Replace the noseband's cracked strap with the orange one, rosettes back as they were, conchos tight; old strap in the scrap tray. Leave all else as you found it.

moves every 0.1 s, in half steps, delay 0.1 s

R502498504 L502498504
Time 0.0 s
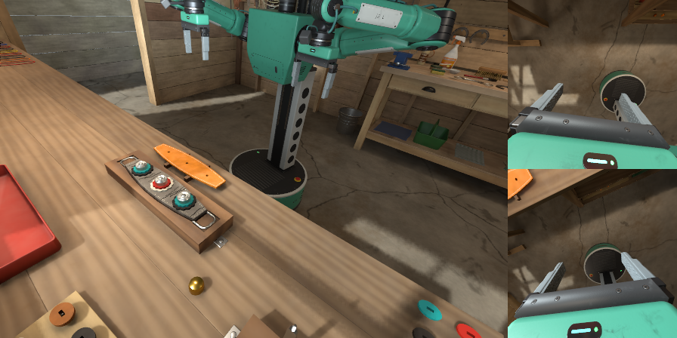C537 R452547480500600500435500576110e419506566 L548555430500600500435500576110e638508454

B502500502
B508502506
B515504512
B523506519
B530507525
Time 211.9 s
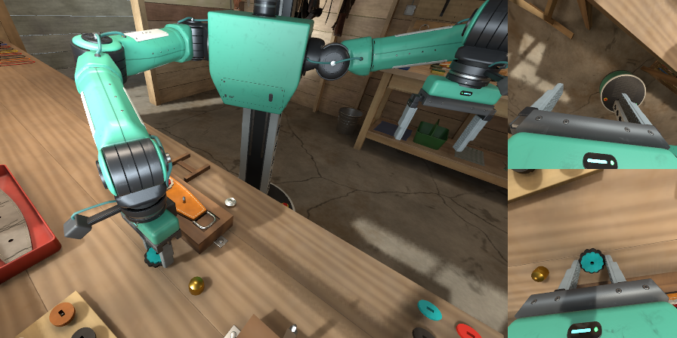C537 R461605315500600499422500563049e414537395 L600554358500600500404500527110e661508428

R499498503
hold
R499498503500500500505
hold
R499496503
R499490503
R499482503
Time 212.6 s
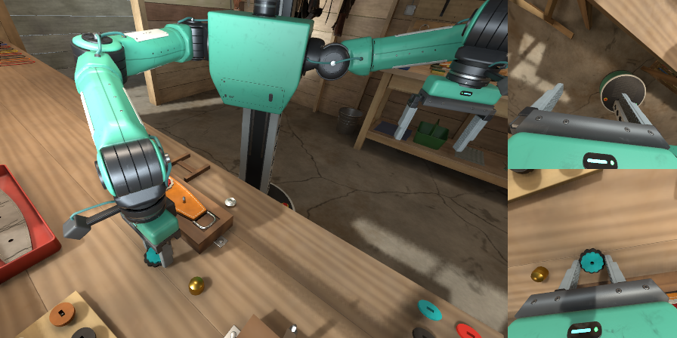C537 R461605315500600500422500563049e415537395 L600554358500600500404500527110e661508428

R499470503
R500458504
R501436513
R501420528e482452510
R505426557
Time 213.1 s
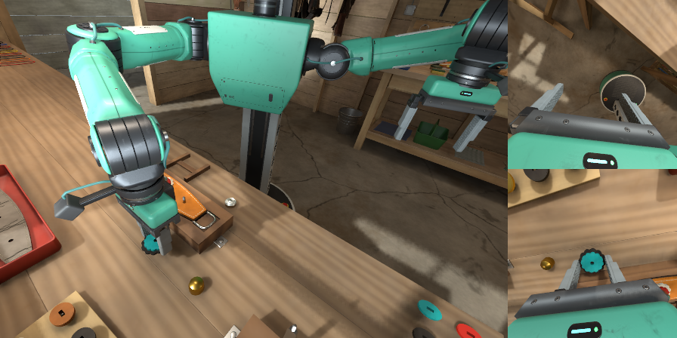C537 R462594316500600500422500563049e413532395 L600555358500600500404500527110e661508428

R509448581
R511474585
R508492573
R505504552
R504506533
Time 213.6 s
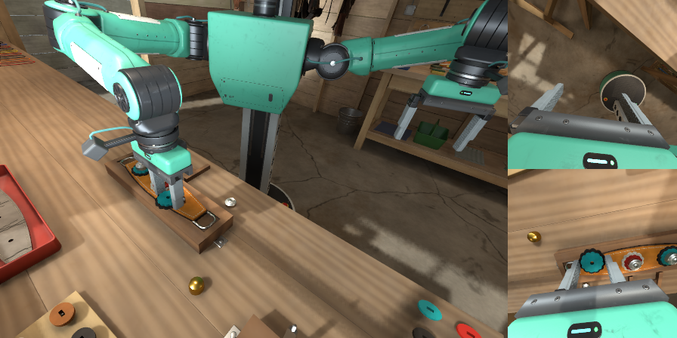C537 R464585335500600499422500563049e401523402 L600554358500600500404500527110e661508428

R503504516
hold
hold
hold
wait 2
R506504513
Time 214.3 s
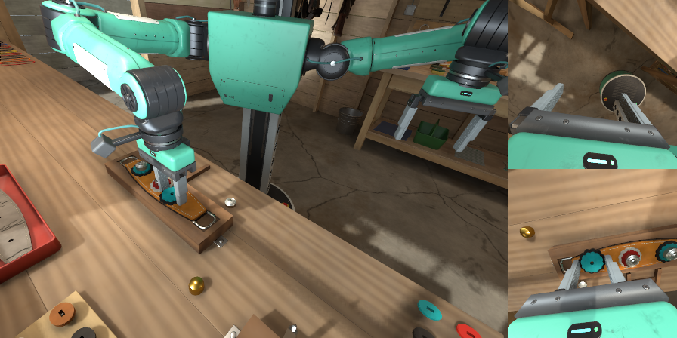C537 R465586337500600500422500563049e399523403 L600554358500600500404500527110e661508428

R512508523
R516512526
R514510522
R509510516
R504508509
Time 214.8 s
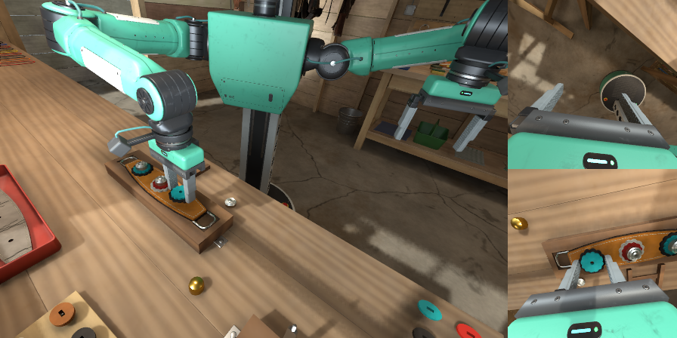C537 R468588342500600500422500563049e399524403 L600554358500600500404500527110e661508428

R501510506
R500510504
R499510503
R499510503
R499510503
